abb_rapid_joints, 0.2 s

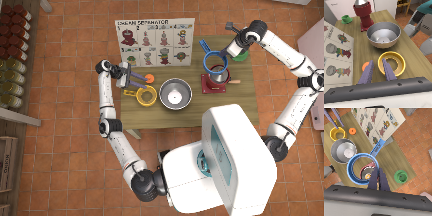R joints 98 55 -80 97 -85 91 7, 520 -260 1016, 21 15 -97, 59 -81 0, 6. L joints 60 21 -42 41 -90 99 -99, 547 140 823, -25 -66 -71, -93 36 0, 34. Torso joints 329. Base. Camera 123 156 1979, 22 -6 -97, -28 -96 0
T_ROB_R: MoveAbsJ [98.0,54.7,-80.3,96.8,-85.2,90.6,6.8], vmax, fine, tool0;
T_ROB_R: g_MoveTo 6.0;
T_ROB_L: MoveAbsJ [60.3,20.9,-41.9,41.2,-90.3,98.8,-99.2], vmax, fine, tool0;
T_ROB_L: g_MoveTo 33.9;
Set_torso [328.7];
Set_base [0.0,0.0,0.0];

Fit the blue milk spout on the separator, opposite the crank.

T_ROB_R: MoveAbsJ [96.8,54.0,-78.9,93.4,-82.2,91.5,-10.4], vmax, fine, tool0;
T_ROB_R: g_MoveTo 0.0;
